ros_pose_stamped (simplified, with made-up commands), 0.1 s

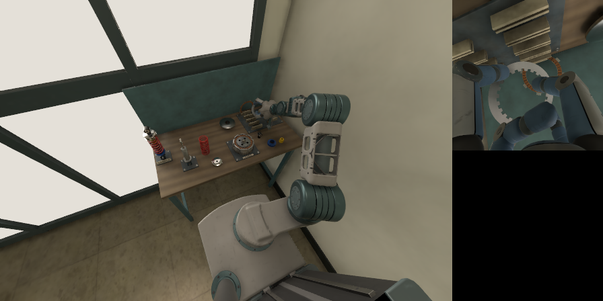R 635 -364 121, 78 -4 -63, 58 43 69, 81, tips 0 -49 157, 22 0 158, 0 51 158, 24 0 98. Base. Camera 7 134 749, 54 -23 -81, -39 -92 0
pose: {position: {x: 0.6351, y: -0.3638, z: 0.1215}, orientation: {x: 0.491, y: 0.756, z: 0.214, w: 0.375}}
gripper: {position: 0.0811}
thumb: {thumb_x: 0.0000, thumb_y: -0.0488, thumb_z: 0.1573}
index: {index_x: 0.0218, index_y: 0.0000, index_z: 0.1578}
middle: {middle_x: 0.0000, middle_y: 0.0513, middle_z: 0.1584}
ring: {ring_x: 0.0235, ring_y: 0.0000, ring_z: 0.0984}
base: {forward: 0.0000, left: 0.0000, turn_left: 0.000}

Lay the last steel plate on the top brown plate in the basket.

pose: {position: {x: 0.6071, y: -0.3270, z: 0.1251}, orientation: {x: 0.640, y: 0.650, z: 0.276, w: 0.304}}
gripper: {position: 0.0666}
thumb: {thumb_x: 0.0000, thumb_y: -0.0394, thumb_z: 0.1555}
middle: {middle_x: 0.0000, middle_y: 0.0371, middle_z: 0.1560}
ring: {ring_x: 0.0234, ring_y: 0.0000, ring_z: 0.0990}
